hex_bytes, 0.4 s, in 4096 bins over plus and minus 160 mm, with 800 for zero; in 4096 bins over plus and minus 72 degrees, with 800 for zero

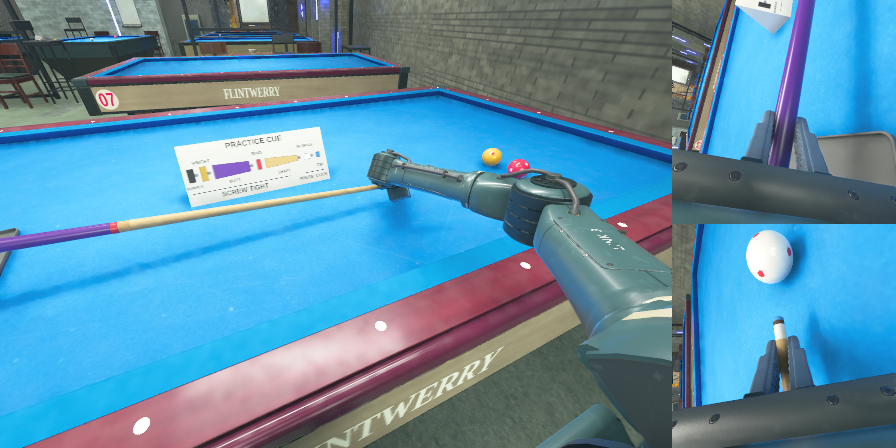R 186 374 710, 40 55 74, 24 71 -66, 11. L -638 309 340, 26 42 87, 14 87 -47, 23. Base. Head -24 36. Camera 416, 0 59 81, 100 0 0

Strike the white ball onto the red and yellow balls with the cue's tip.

8B08008B47FB7F87FBFFF8C98068A1807800808FED800800800800800
